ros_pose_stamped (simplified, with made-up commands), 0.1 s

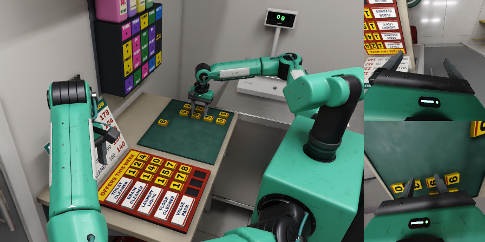R 603 -411 959, 0 0 -100, 98 18 0, 53. L 520 359 1211, 0 0 -100, 0 100 0, 110. Camera 65 701 1730, 41 -72 -56, -85 -52 5
right_pose: {position: {x: 0.6032, y: -0.4112, z: 0.9591}, orientation: {x: -0.639, y: -0.769, z: -0.002, w: 0.000}}
right_gripper: {position: 0.0528}
left_pose: {position: {x: 0.5203, y: 0.3588, z: 1.2110}, orientation: {x: 0.000, y: -1.000, z: 0.000, w: 0.001}}
left_gripper: {position: 0.1100}

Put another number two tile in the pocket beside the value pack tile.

right_pose: {position: {x: 0.6255, y: -0.4606, z: 0.9551}, orientation: {x: -0.639, y: -0.769, z: -0.002, w: -0.003}}
left_pose: {position: {x: 0.5200, y: 0.3589, z: 1.2110}, orientation: {x: 0.000, y: -1.000, z: 0.000, w: 0.001}}
